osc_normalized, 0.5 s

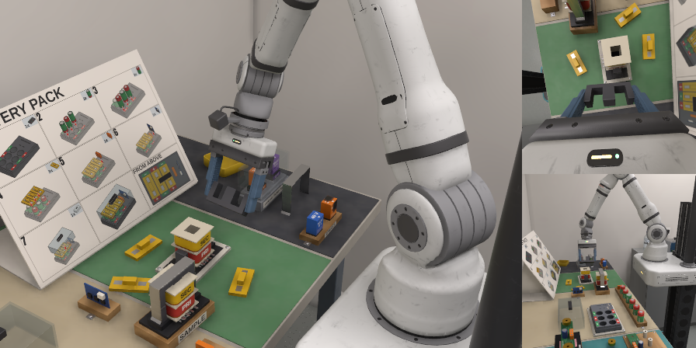R 464 -64 100, 0 39 -92, 100 2 1, 80. Base. Camera -185 771 820, 48 -69 -54, -81 -58 2

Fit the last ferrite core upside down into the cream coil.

[0.042, 0.205, 0.052, 0.497, -0.025, -0.222, -0.27, 0.000, 0.000, 0.000]
